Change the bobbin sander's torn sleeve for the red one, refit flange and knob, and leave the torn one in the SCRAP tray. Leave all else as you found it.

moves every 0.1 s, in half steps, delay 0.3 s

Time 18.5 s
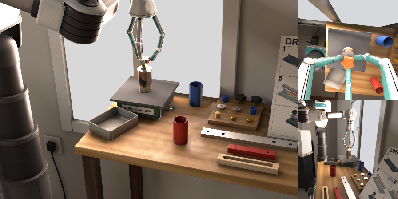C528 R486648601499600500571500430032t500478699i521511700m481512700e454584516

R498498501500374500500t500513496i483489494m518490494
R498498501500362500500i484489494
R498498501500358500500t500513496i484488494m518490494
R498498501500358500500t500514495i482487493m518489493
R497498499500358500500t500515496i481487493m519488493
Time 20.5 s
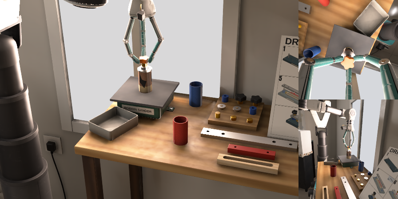C528 R485648601500600500405500531029t500480698i518511699m483511699e459562514

R501498502500356500500
R501498502500358500500e502478499
R499498503500368500500i482485493
R500498504500388500500
R500498504500420500500t500508498i491492497m510494497
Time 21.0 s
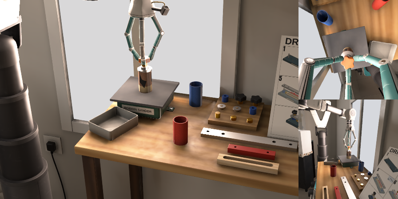C528 R486648601500600500423500436029t500479698i518511699m482511699e460559514

R500498504500452500500t500501500i500501500m500501500
R499498503500476500500t500499500i501501500m499501500
Rt500498500i501500500m499501500
Rt500498500i502500500m499501500
Rt500498500i503500500m498501500
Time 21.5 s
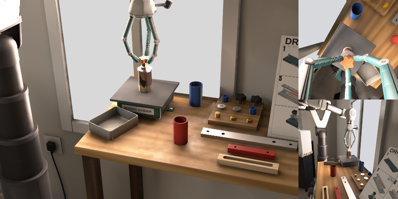C528 R486648601500600500476500403031t500478699i518512700m481511699e460557515

Rt500495500i507502500m495503500
Ri505502500
Rt500496501
R499498503500510500500
R499498503500544500500m499500500
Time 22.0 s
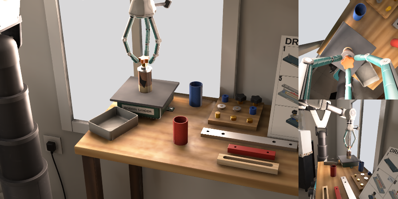C528 R486648601500600500479500402042t500473699i524514700m477514700e460557515

R499498503500584500500
R498500501500618500500
R498498501499636498500e498512496
R498498501499644498500
R497498504499648498500
